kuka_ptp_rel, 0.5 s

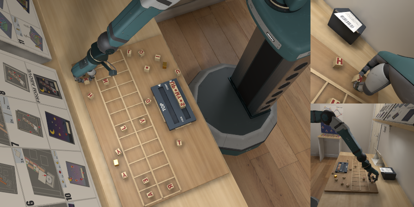R joints 11 77 64 2 -5, 756 -119 41, 0 -5 -100, 99 -12 0, 9, tips 15 29 124, 16 62 126, 6 44 71. Torso joints 779. Base. Camera 753 526 1206, -17 -35 -92, -92 38 2

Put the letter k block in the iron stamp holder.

PTP_REL {A1 1.05, A2 -0.31, A3 2.94, A4 -4.19, A5 23.89}
GRIP(6.4)
